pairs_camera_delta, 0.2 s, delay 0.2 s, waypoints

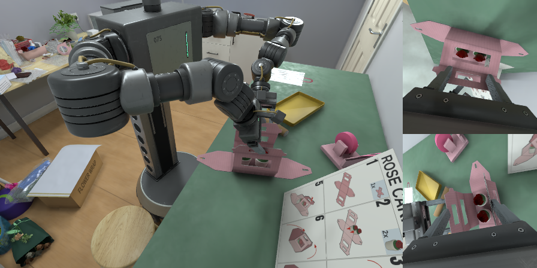R 187 5 624, 53 41 74, -15 91 -39, 95. L 199 -31 710, -12 97 -20, 99 10 -13, 78. Base. Camera 585, -2 -74 -67

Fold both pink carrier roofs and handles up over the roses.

R: position x=+6 y=-4 z=+24 rotation rx=-12.2 ry=+0.8 rz=+0.4 grip=-1 | L: position x=-3 y=+10 z=-10 rotation rx=-3.2 ry=-0.2 rz=+0.4
